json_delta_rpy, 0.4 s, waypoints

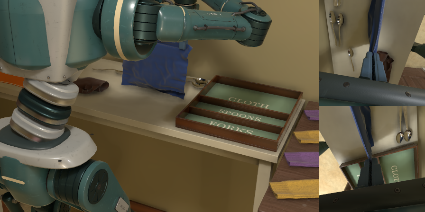R 456 -192 193, 0 1 -100, 99 -14 0, 3. L 474 5 197, -1 -2 -100, -98 18 1, 3. Base. Camera -886 -650 719, 82 33 -46, 38 -93 1

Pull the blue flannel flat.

{"right": {"position": {"x": 41.5, "y": -5.1, "z": 38.7}, "rotation": {"roll": -1.7, "pitch": -3.3, "yaw": 1.5}}, "left": {"position": {"x": 38.0, "y": 2.5, "z": 34.3}, "rotation": {"roll": 0.6, "pitch": -3.1, "yaw": 1.2}, "grip": 0.04}, "base": {"forward": 0.0, "left": 0.1, "turn_left": 0.0}}
